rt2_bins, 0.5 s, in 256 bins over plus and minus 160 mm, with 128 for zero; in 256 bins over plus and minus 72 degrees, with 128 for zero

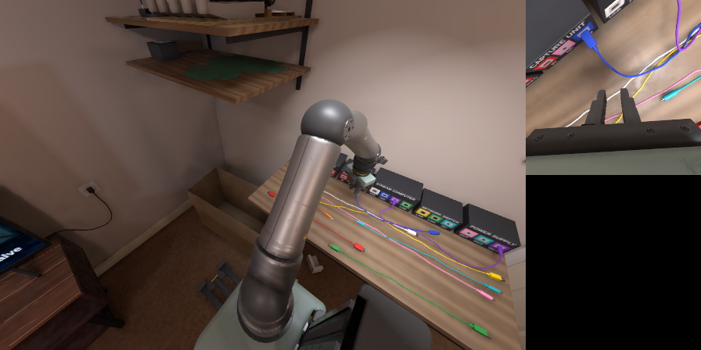R -22 -575 90, -9 -16 -98, -85 52 -1, 21. Base. Camera -17 85 684, 44 -56 -70, -79 -61 0

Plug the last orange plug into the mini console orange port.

0 143 181 127 128 128 59 207 128 128 128
